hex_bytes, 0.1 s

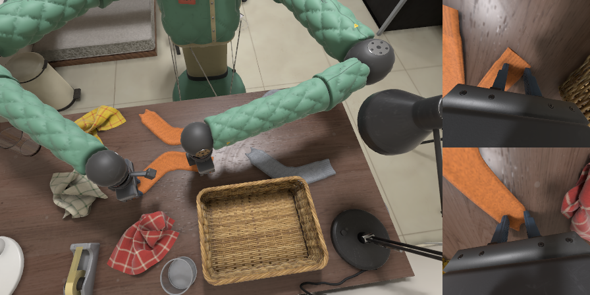R -283 719 168, 0 100 0, 32 0 -95, 32. L -67 722 245, 0 100 0, 32 0 -95, 32. Base. Camera 740, -1 92 40, 100 1 0

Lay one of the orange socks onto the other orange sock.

800800800800800800B5C7FD7FE809800800800B58800800800
